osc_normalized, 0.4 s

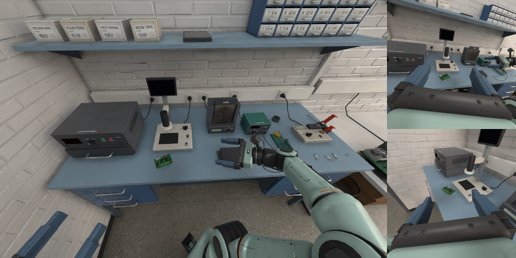R 136 -382 249, 90 30 -30, 37 -91 19, 94. L 235 68 354, 49 -87 -7, -87 -49 -1, 94. Camera 10 -61 703, 47 -53 -70, -75 -66 0

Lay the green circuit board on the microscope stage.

[0.467, 0.158, -0.312, -0.051, 0.166, 0.298, -1.00, 0.000, 0.000, 0.000, 0.000, 0.000, 0.000, -1.00]
